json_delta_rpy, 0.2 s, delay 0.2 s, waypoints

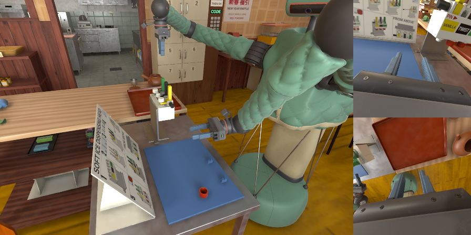R 624 -409 322, 0 0 -100, -15 -99 0, 36. L 650 14 72, 93 -34 -17, -34 -94 0, 49. Base. Camera 993 564 519, -37 -78 -50, -91 42 1

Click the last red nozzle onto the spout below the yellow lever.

{"right": {"position": {"x": -0.7, "y": 0.3, "z": 0.6}, "rotation": {"roll": -0.1, "pitch": 0.0, "yaw": 0.0}}, "left": {"position": {"x": -1.1, "y": 70.4, "z": 4.7}, "rotation": {"roll": 1.3, "pitch": 3.2, "yaw": -6.8}}, "base": {"forward": 0.0, "left": 0.1, "turn_left": 0.0}}
